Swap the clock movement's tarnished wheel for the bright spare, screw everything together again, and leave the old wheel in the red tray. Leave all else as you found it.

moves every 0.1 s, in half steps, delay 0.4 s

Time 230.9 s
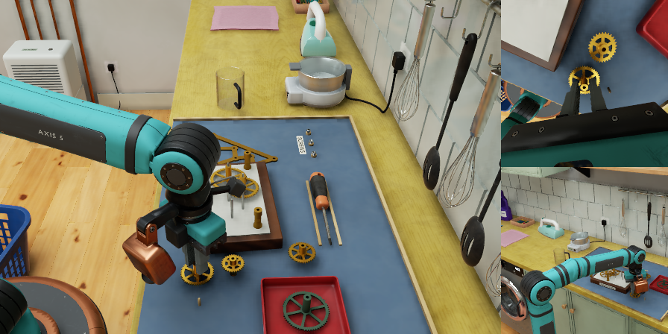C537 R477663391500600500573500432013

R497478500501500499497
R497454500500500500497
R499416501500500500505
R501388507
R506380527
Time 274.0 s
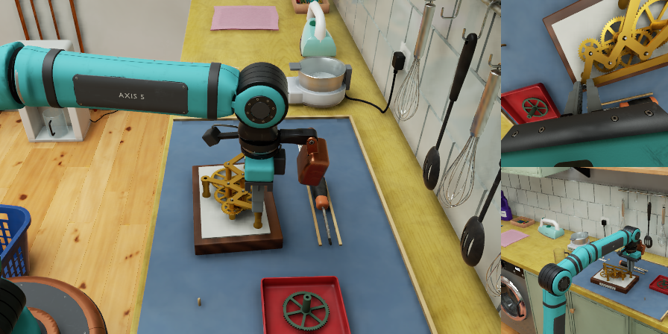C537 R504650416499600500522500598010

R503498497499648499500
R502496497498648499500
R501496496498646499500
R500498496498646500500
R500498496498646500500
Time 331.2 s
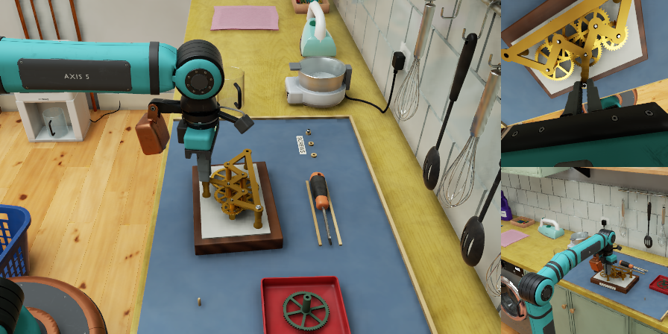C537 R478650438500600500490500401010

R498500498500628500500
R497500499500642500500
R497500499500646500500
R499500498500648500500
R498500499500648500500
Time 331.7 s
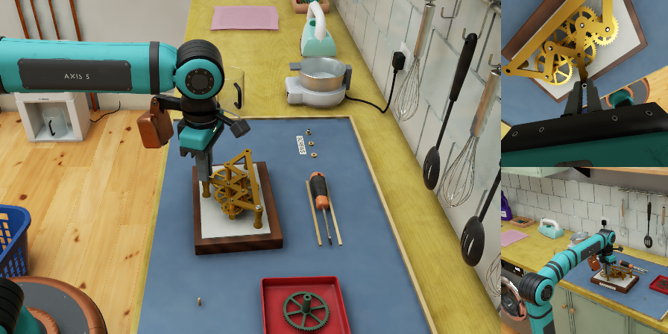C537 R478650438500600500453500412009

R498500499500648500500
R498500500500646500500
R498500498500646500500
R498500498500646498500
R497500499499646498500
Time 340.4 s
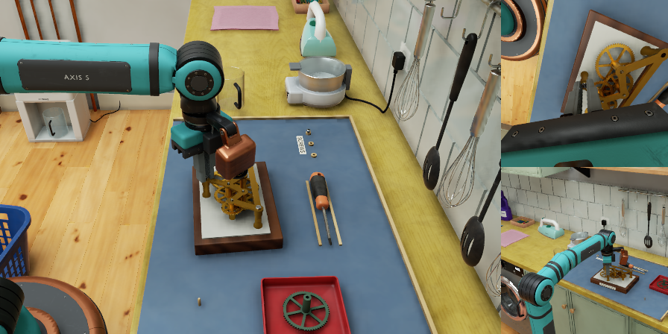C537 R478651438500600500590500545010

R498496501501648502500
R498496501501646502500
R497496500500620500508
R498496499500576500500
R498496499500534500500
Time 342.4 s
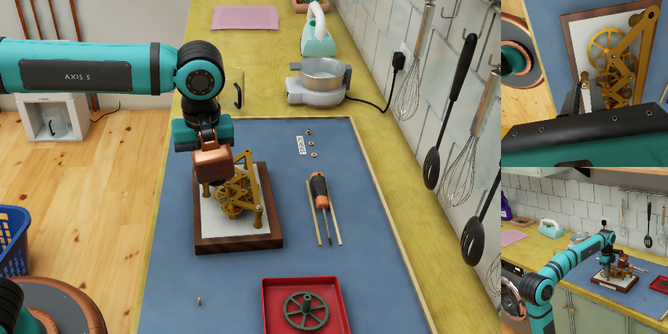C537 R478651438500600500592500540018

R497498499500354500500
R498498500502352500500
R498498500502352500500
R498498500502352500500
R498498499500354500500
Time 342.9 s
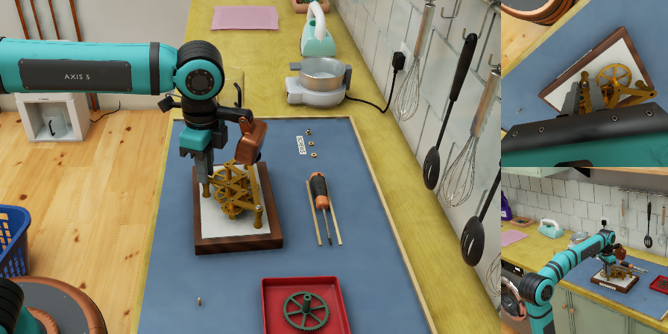C537 R478651438500600500512500599018

R498496499500354500500
R499498499500354500500
R497498499500354500500
R498498501500354500500
R498498500500354500500
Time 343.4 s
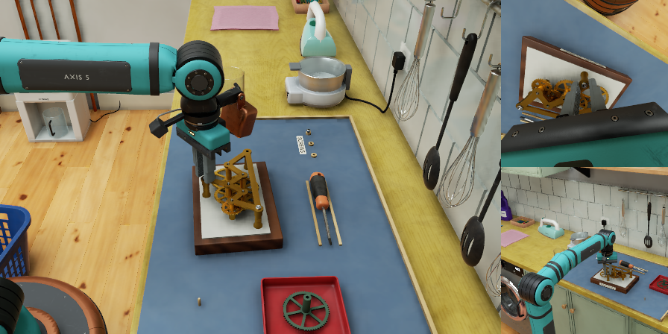C537 R478651438500600500420500560018

R500498500500354500500
R498498499500354500500
R498498499500352500500
R497498500500352500500
R497498500500378500500
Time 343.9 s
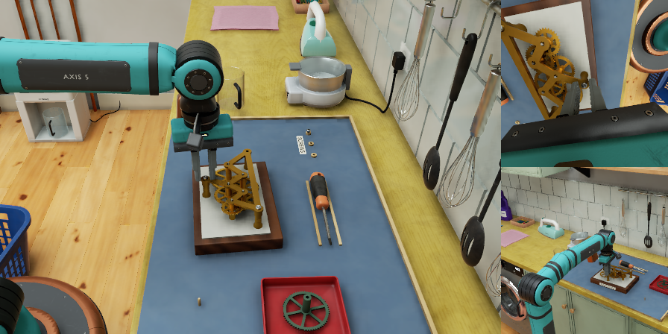C537 R478651438500600500408500461018

R498498501500424500500
R498498500500466500500
hold
hold
hold
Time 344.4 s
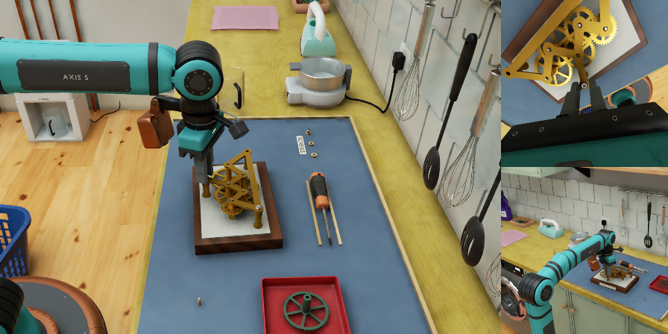C537 R478651438500600500482501402018

R498496498500502500491
hold
hold
hold
R498498500498506500500
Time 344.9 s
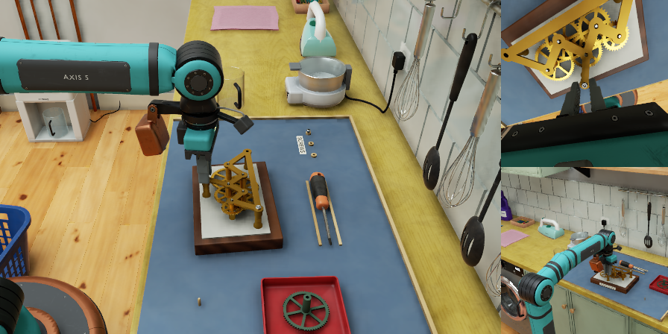C537 R478651438500600500490500400018

R498498500498546500497
R498498500500590500507
R498498500500628500500
R499498498502642499500
R499498498500646500500
R499498498502648499500
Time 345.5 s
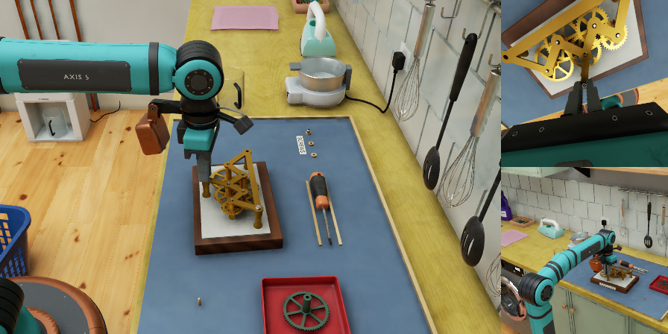C537 R478651438500600500478500402009

R497498500500648500500
R497498501501648498500
R498498500500646500500
R498498500500646498500
R498498498500646500500
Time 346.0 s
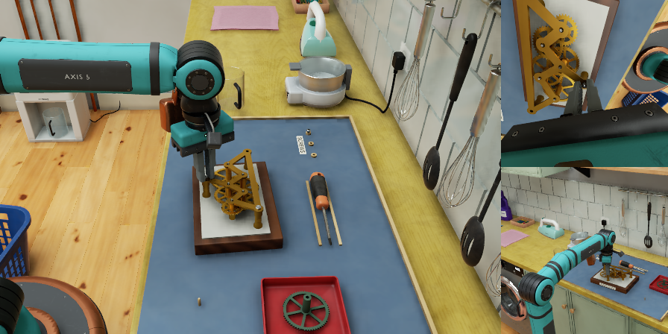C537 R478651438500600500406500466010

R498498501499648498500
R497498499500648500500
R499498499499648499500
R498498499500646500500
R498498499498646499500
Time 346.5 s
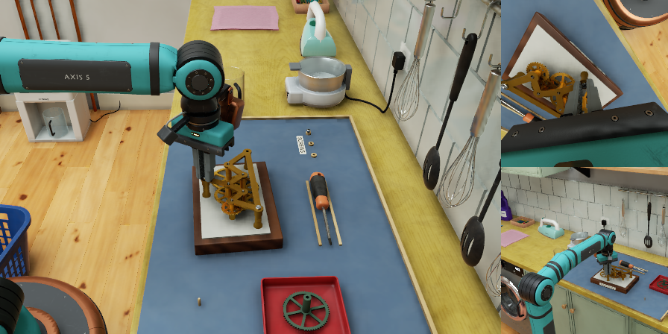C537 R478651438500600500423500564010

R498498500500646500500
R498498500498648500500
R498498499500648500500
R499498498498648501500
R499498498500646500500
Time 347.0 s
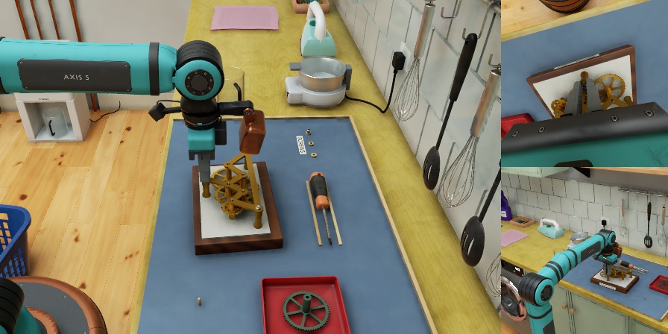C537 R478651438500600500517500599010

R498498499499646502500
R497498501500646500500
R498498499500648500500
R498498500500648500500
R498498500500648500500
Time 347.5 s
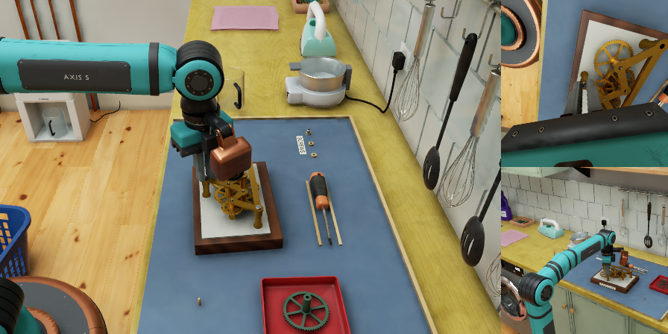C537 R478651438500600500594500535010

R498498501501646502500
R498498501500638500510
R499498499500600500507
R498498499500556500500
hold
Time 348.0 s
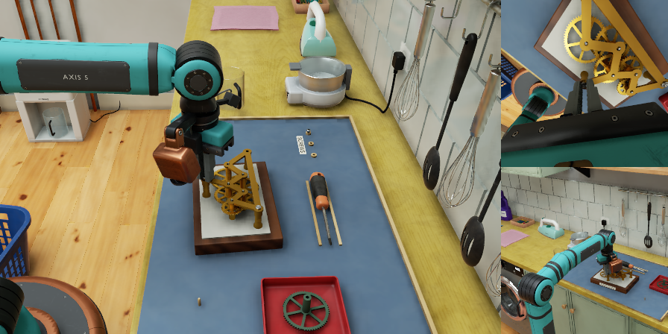C537 R478651438500600500583500445010

hold
hold
hold
R501482504500496500500
R509466511500488500503
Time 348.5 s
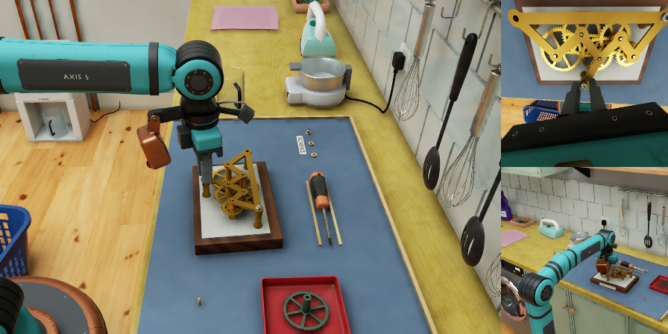C537 R478651438500600500532500405017

R529460538500464500500
R553468564500438500500
R576482592500414500500
R588492606500402500500
R592496612500396500500
R592496612500394500500
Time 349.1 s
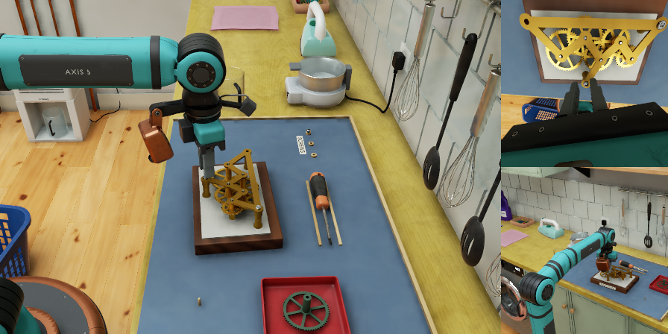C537 R481646441500600500542500409020

R591496611502394499500
R592498612502394499500
R593498613502394499500
R593498614502394500500
R594498612502394500500
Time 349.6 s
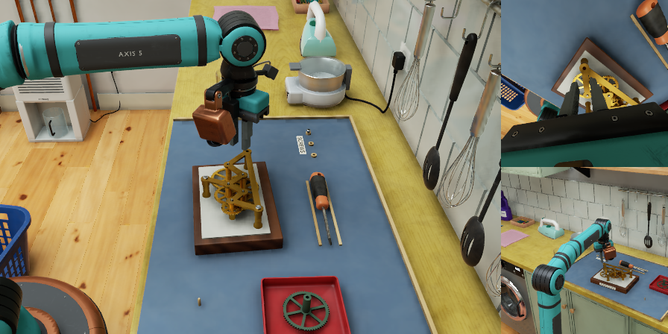C537 R499645463500600499591500458020

R593498612502394498500
R593500611502394499500
R590504609501396498500
R583524597501406498500
R567546581501422498500
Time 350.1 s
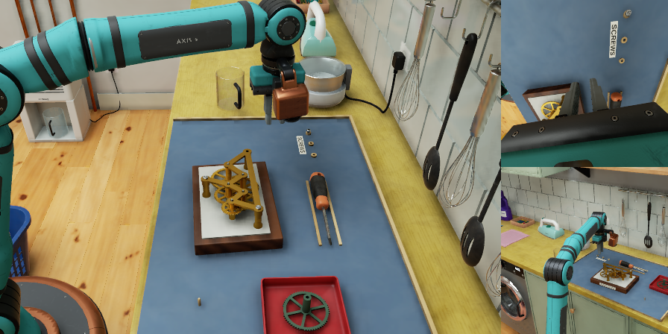C537 R519645486499600500595501532020

R545576554502448499500
R523594530502470499500
R508592509
R502574499
R498544496
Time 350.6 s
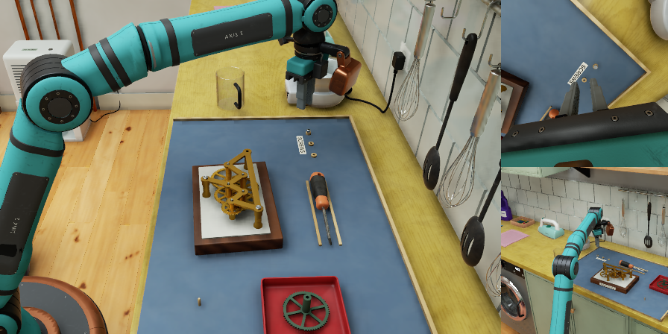C537 R536649507500600500554500584020

hold
hold
R499496498500500500500
hold
hold
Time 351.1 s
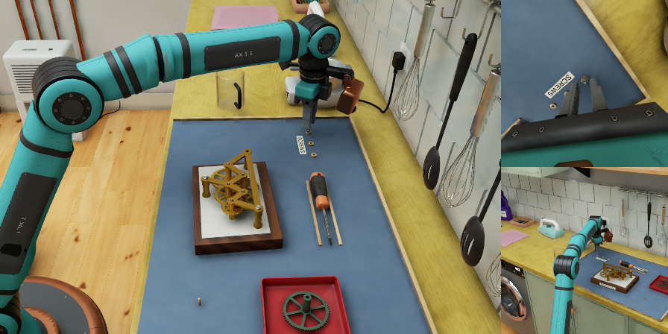C537 R538665509500600500546500589020

hold
hold
hold
R498496496
hold
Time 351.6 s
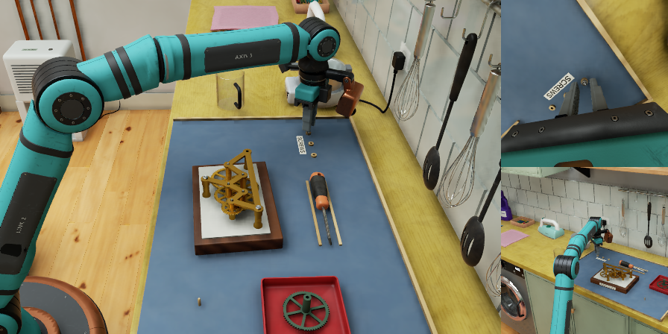C537 R538666509500600500546500589020

hold
R498504496
R497512499
R497514499
R497512499
R499506498
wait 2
R499496498500500500494
R496496497
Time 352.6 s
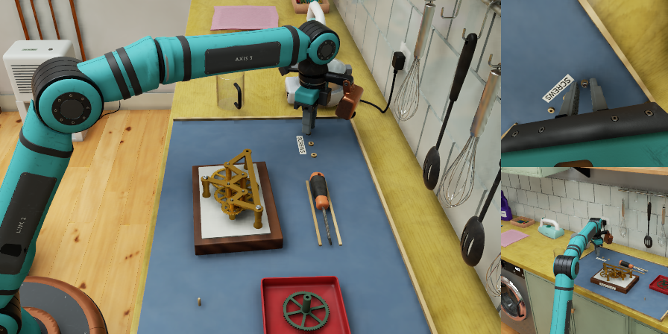C537 R538668509500600500546500589020

R496496497500500500495
hold
R499498498500500500497
hold
hold
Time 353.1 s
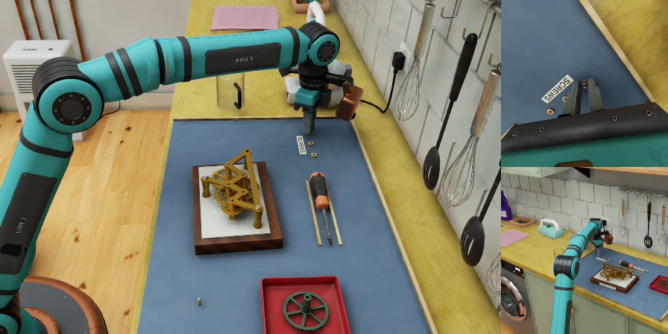C537 R539669509500600500546500589010

hold
R497484499
R497464499
R497430499
R498400496502498499500
R494384492500490500500
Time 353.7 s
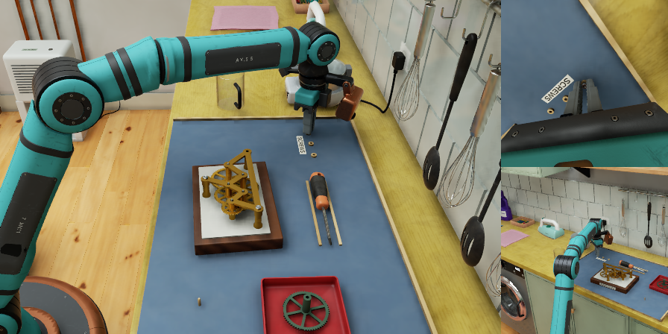C537 R539668509500600500546500589010

R488382486500474500500
R478406473500448500500
R467436462500420500500
R460468449500398500500
R454486445500384500500
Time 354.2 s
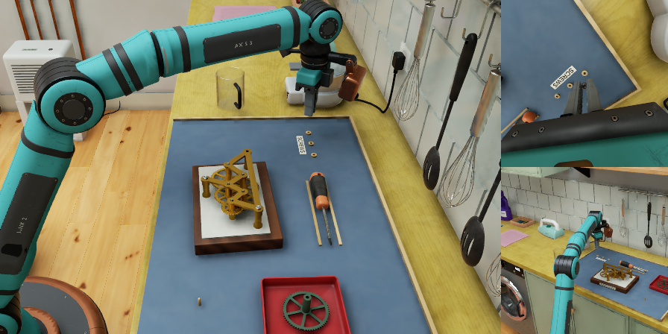C537 R538653509500600500544500590010

R453496442500378500500
R450496442500374500500
R451496442500374500500
R452496442500374500500
R453498442500374500500
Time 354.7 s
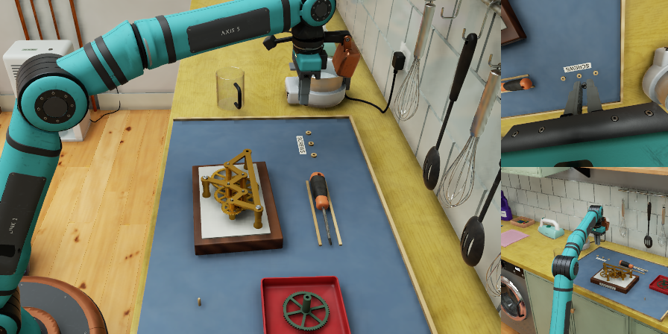C537 R531643500500600500475500597010

R451498442500374500500
R452498440500376500500
R452496440500376500500
R451496442500376502497
R452496443500374502500
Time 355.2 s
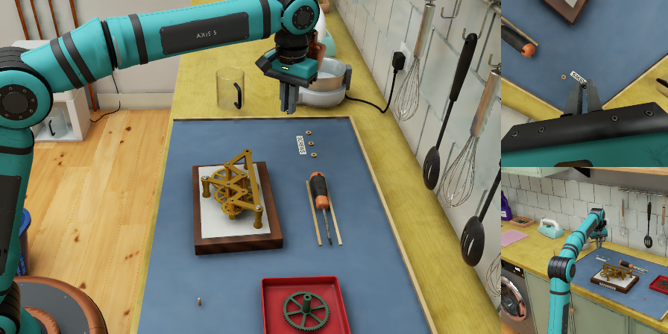C537 R521643488501600500408500540010

R452496442500374502500
R453498442500374500500
R451496441500374500500
R451498442500376500500
R453500442500380500500
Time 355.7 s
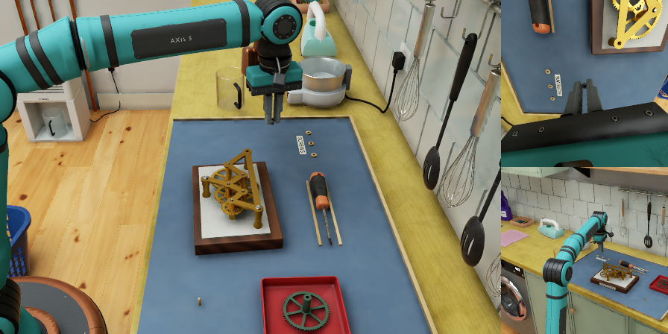C537 R512643476500600500411500454010

R457506449500390500500
R466516460498416501500
R477522472498442500500
R489520487498470500500
hold
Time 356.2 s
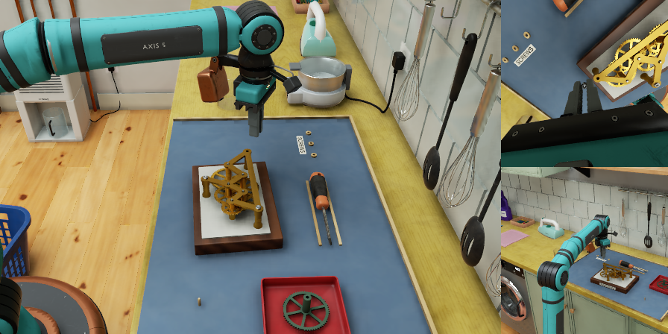C537 R502643465500600501478501403010

hold
hold
hold
hold
hold
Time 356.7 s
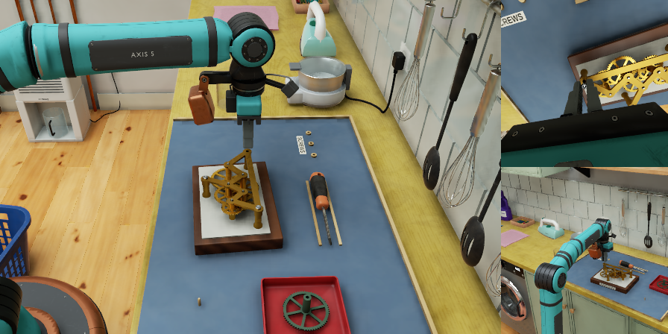C537 R500647462500600500503500400010

R496498500
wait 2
R498506500
R498512500
R498514500
R498508500
hold
R500500500
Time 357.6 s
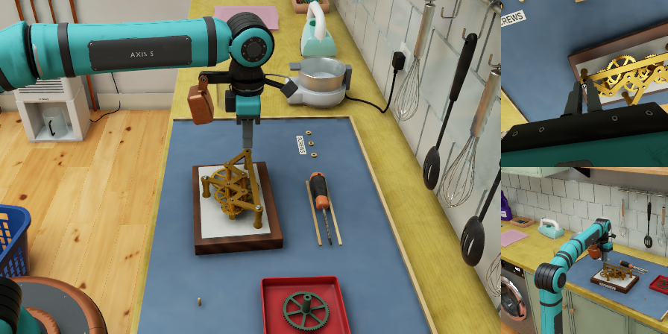C537 R499647462500600500503500400010

R500502498
R498506498
R498504498
hold
hold
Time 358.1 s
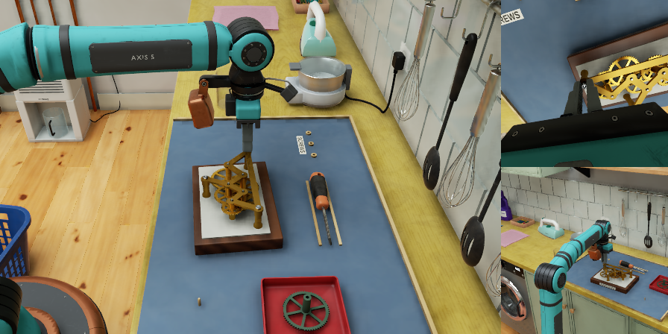C537 R499649462500600500503500400010

R498498500500546500500
R498498500500592498500
R498498500500632498500
R498498498500644500500
R497498499500646500500
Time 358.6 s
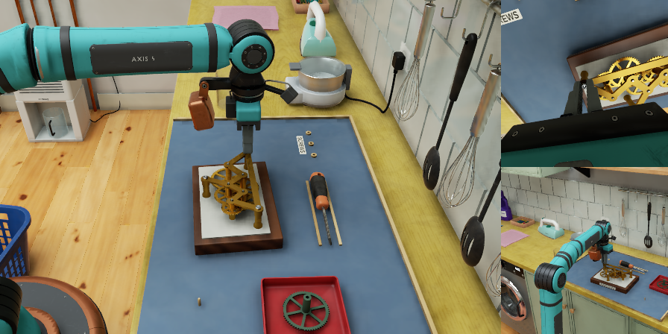C537 R500650462500600500503500400010

R497498499500648500500
R499498499501646499500
R498496499501646498500
R498496499501646498500
R498496500500648500500
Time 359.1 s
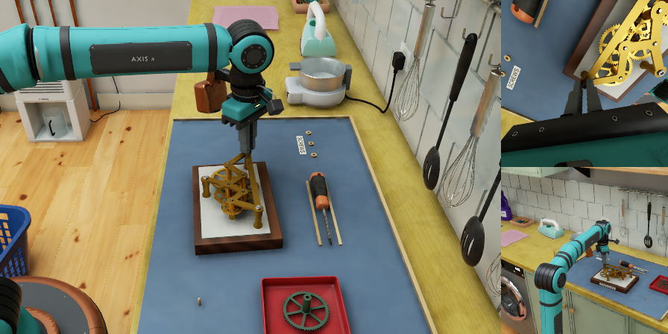C537 R500650462500600500423499436010

R498496500500648498500
R498496500500646498500
R497496499499646498500
R497496500502646499500
R498496499501646498500
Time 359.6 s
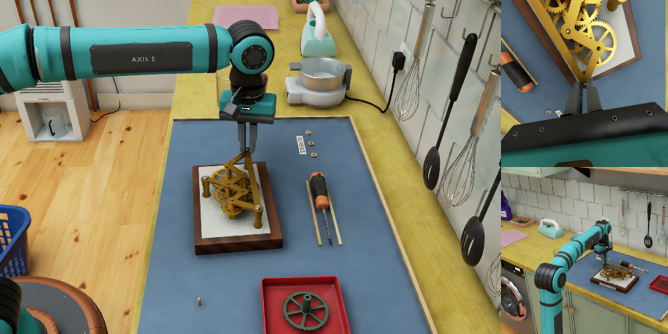C537 R499650462499600500406500535010

R498496499501646498500
R498496499500646500500
R498496500500648500500
R498496498500648500500
R497496499498648501500
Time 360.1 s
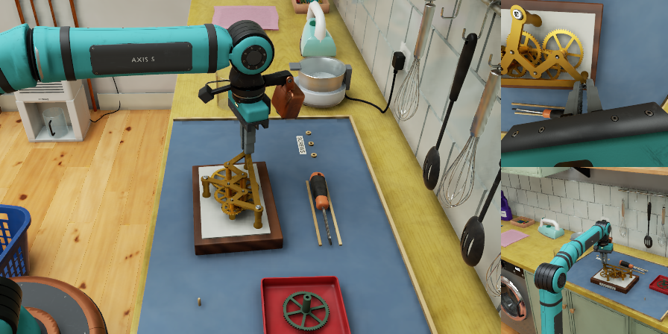C537 R499650462500600500483500598010

R499496498498646501500
R499496499499646501500
R498496499500646500500
R498496499500646500500
R498496500500646500500
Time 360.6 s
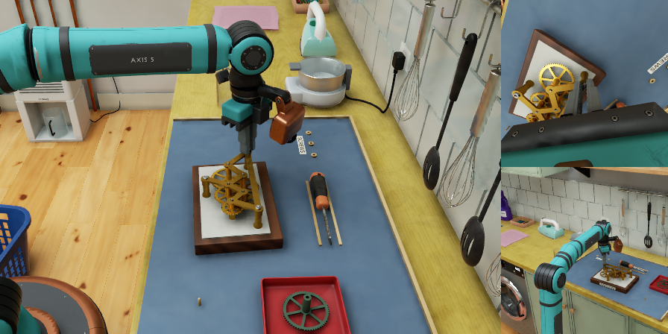C537 R499650462500600500577500564010

R498496498500646500500
R498496499500648500500
R497496499500640500508
R497496500500600500500
R498496499500554500500
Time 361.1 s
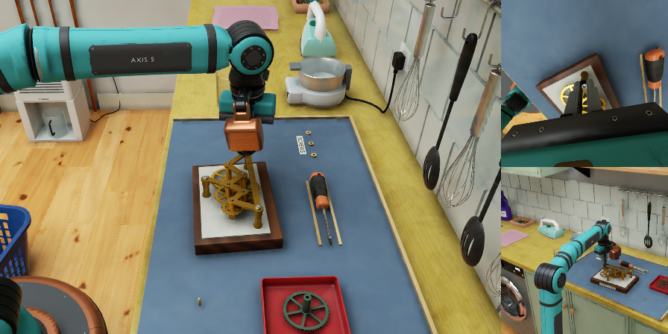C537 R500650462500600500594500466010

hold
R498498499500496500500
R498498499500454500500
R498498499500408500500
R498498499500372500500
